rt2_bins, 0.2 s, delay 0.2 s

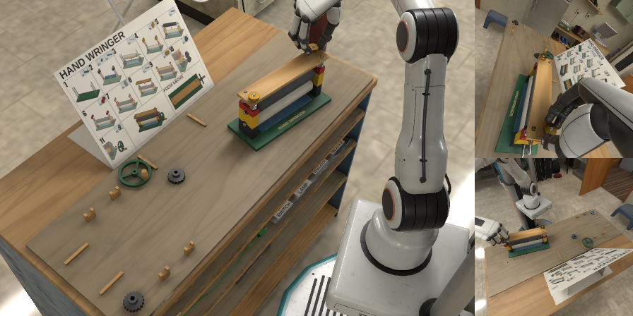R 399 -445 191, 0 0 -100, 77 64 0, 19, tips 23 44 176, 33 85 177, 8 85 177, -14 57 87, -30 57 79. Camera 212 754 1172, 20 -59 -78, -94 -33 1

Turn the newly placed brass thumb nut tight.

0 128 129 128 128 128 93 248 128 127 129 128 128 128 128 128 128 128 128 127 128 128 127
